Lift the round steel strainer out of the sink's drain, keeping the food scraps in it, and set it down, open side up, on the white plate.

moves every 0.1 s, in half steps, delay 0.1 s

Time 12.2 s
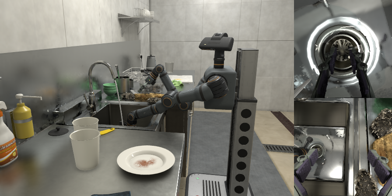C515 R486610696434575511519502598106e569634679 L460696649476596516555500584029e534603600

hold
hold
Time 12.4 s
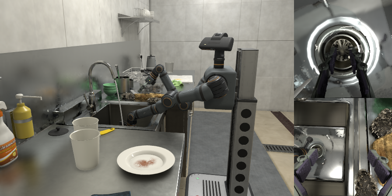C515 R486610696434575511519502598106e569634679 L460696649476596516555500584029e534603600

hold
hold
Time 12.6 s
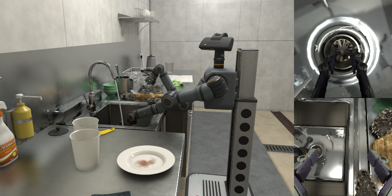C515 R486610696434575511519502598106e569634679 L460696649476596516555500584029e534603600

hold
hold
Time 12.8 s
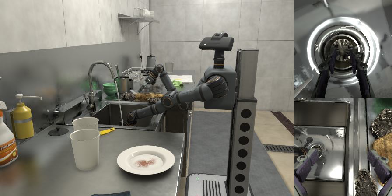C515 R486610696434575511519502598106e569634679 L460696649476596516555500584029e534603600

hold
hold
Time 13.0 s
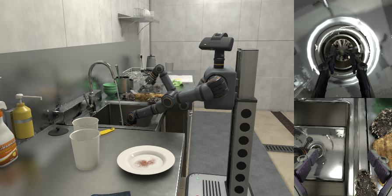C515 R486610696434575511519502598106e569634679 L460696649476596516555500584029e534603600

hold
hold
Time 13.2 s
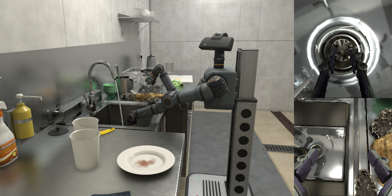C515 R486610696434575511519502598106e569634679 L460696649476596516555500584029e534603600

hold
hold
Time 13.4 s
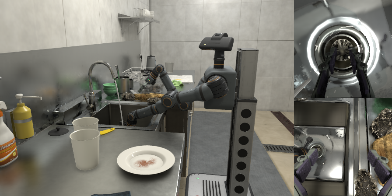C515 R486610696434575511519502598106e569634679 L460696649476596516555500584029e534603600

hold
hold
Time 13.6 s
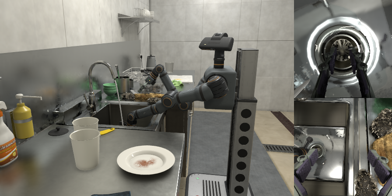C515 R486610696434575511519502598106e569634679 L460696649476596516555500584029e534603600

hold
hold
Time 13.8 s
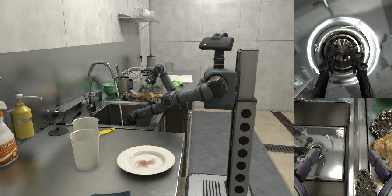C515 R486610696434575511519502598106e569634679 L460696649476596516555500584029e534603600

hold
hold
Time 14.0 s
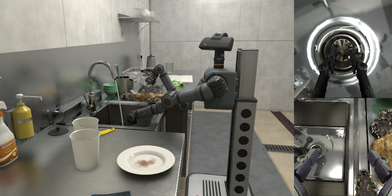C515 R486610696434575511519502598106e569634679 L460696649476596516555500584029e534603600

L504500498500500500471
hold
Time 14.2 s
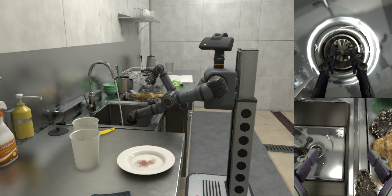C515 R486610696434575511519502598106e569634679 L460696649476596516555500584029e534603600

hold
hold
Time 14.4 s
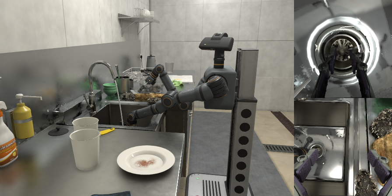C515 R486610696434575511519502598106e569634679 L460696649476596516555500584023e534603600

L502500498
hold
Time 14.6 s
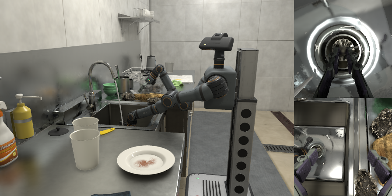C515 R486610696434575511519502598106e569634679 L460696649476596516555500584015e534603600

hold
hold
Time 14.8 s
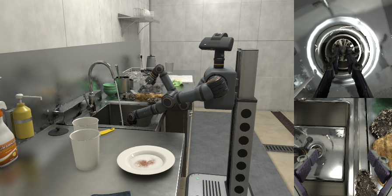C515 R486610696434575511519502598106e569634679 L460696649476596516555500584015e534603600

hold
hold
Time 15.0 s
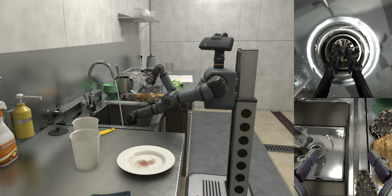C515 R486610696434575511519502598106e569634679 L460696649476596516555500584015e534603600

hold
L504500496
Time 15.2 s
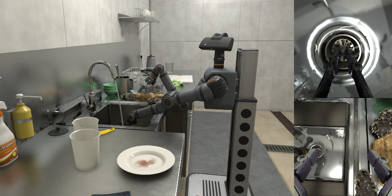C515 R486610696434575511519502598106e569634679 L460696649476596516555500584015e534603600

hold
hold
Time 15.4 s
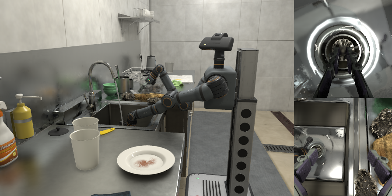C515 R486610696434575511519502598106e569634679 L460696648476596516555500584015e533602600

hold
hold
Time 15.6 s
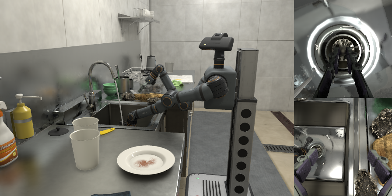C515 R486610696434575511519502598106e569634679 L460696648476596516555500584015e533602600

R502498500
R502492500e498488502 L502492498e502500498
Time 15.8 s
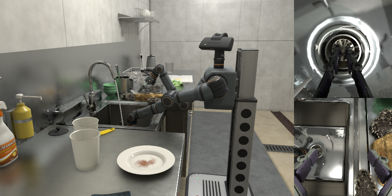C515 R486610696434575511519502598106e569634679 L460696648476596516555500584015e533602600

R502482500e498478502 L502480498e502488498
R502468498e498464500 L502466498e502472498
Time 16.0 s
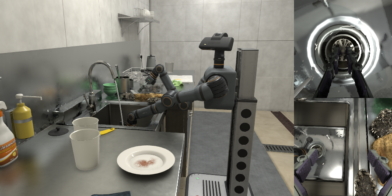C515 R486609696434575511519502598106e569633679 L460695648476596516555500584015e533602600

R502454498e496452500 L504452498e498452500
R502442498e492440501 L504440498e498442500
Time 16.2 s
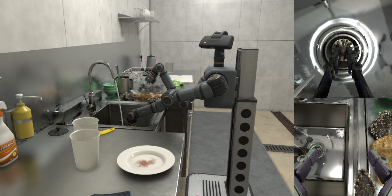C515 R486605696434575511519502598106e569630679 L460692648476596516555500584015e533598600

R502430498e490432503 L504428498e498434502
R502430498e490430501 L504428498e498436500
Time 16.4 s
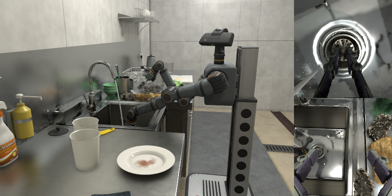C515 R486600696434575511519502598106e569625679 L460687648476596515555500584015e533593600

R502434498e494434502 L504432498e500438500
R502438498e496434502 L504434496e500440500
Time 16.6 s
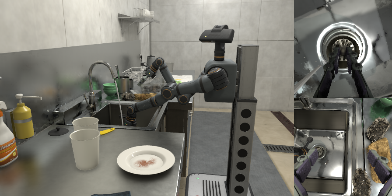C515 R486594696434575511519502598106e568619679 L460681649476596515555500584015e533587600

R502440500e498436502 L504438496e500442498
R502440500e498436502 L504438496e500442498
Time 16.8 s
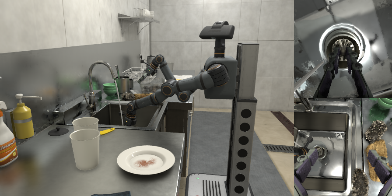C515 R486589696434575511519502598106e568614679 L460676649476596515555500584015e533582600

R502442500e498436502 L504438496e500442498
R502438498e496436500 L504434496e500440500
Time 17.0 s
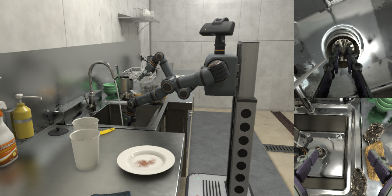C515 R486584696434575511519502598106e568609679 L460671649476596515555500584015e533578600

R502438498e496436500 L504436496e500440500
R502438498e496436500 L504436498e500442500
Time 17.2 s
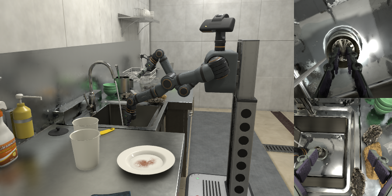C515 R486579696434575511519502598106e568604679 L460666648476596515555500584015e533572600

R502438498e496436500 L506438498e500442500
R502440498e496436502 L506436498e500442500
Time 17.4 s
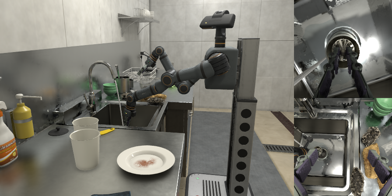C515 R486574696434575511519502598106e568599679 L460661649476596515555500584015e533568600

R502440498e496436500 L506436496e500442500
R502440498e498436502 L504436496e500442498
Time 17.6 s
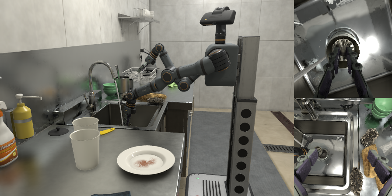C515 R486570696434575511519502598106e568594679 L460656649476596515555500584015e533562600

R502440498e498436502 L504438496e500442498
R502440498e498436502 L504440496e500442498
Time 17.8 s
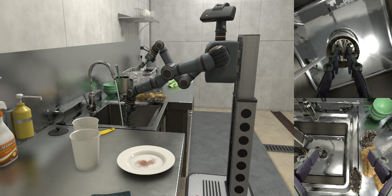C515 R486565696434575511519502598106e568589679 L460651649476596515555500584015e533557600

R502446500e500440500 L504444496e502446498
R502456500e504448500 L504454496e504458498
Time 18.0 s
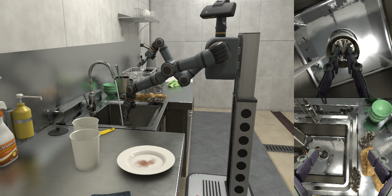C515 R486560696434575511519502598106e569584679 L460647649476596515555500584015e533553600

R502470498e502462500 L504468496e504472498
R502484498 L504482498e502488498
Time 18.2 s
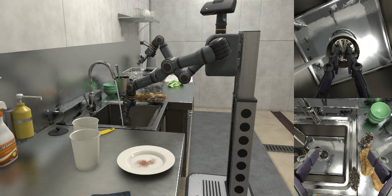C515 R486557696434575511519502598106e569581679 L460643648476596516555500584015e533550600

hold
hold
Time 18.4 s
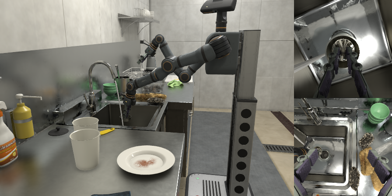C515 R486556696434575511519502598106e570580679 L460643648476596516555500584015e534549600

hold
L487492479
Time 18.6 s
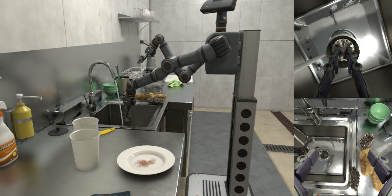C515 R486556696434575511519502598106e569580679 L460643649476596516555500584015e534549600

L470486460e504536476
L454478433e515572461
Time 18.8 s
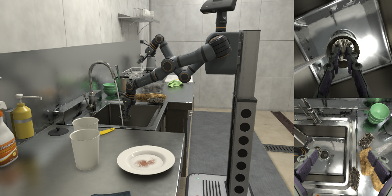C515 R486556696434575511519502598106e569580679 L458642647476596515555500584015e533550599

L451470413502502500500e519588453
L447464394e505562446
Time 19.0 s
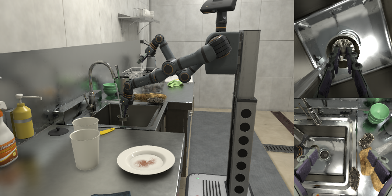C515 R486556696434575511519502598106e569580679 L454640641476596516555500584015e535557595

L441458382e482522443
L438454376500502500500
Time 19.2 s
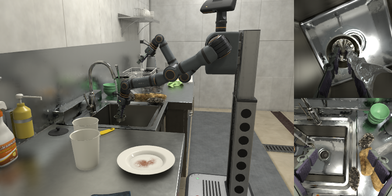C515 R486556696434575511519502598106e569580679 L449637632476596516555500583015e535561591

L438452372
L442450370500502500500
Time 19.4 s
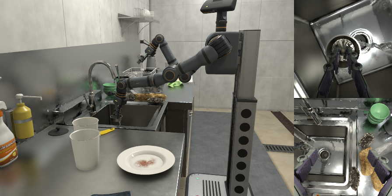C515 R486556696434575511519502598106e570580679 L444633622476596517556500583015e532560586

L450448369500502500500
L458444367500504502500
